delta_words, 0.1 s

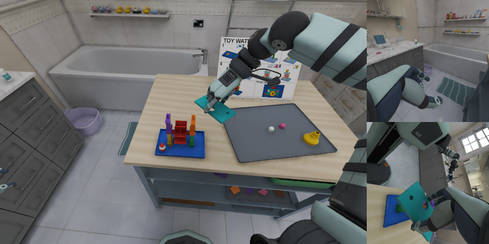R 100 324 359, -15 97 19, -80 0 -60, 41, tips 12 3 105, 13 75 105, 5 38 52, -9 36 47. L -466 396 156, 46 68 58, 79 -1 -62, 30, tips 13 -10 104, 12 -69 105, 5 -36 62, -9 -34 55. Base. Head -12 48. Camera 548, 0 74 67, 100 0 0

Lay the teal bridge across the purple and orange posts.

R left 21 near 1 ccw 10 close 15t501518500i501483500m500500500r500500500 L right 0 tipaway 0 open 1t500500500i500500500m500500500r500500500 B500500500 E500500
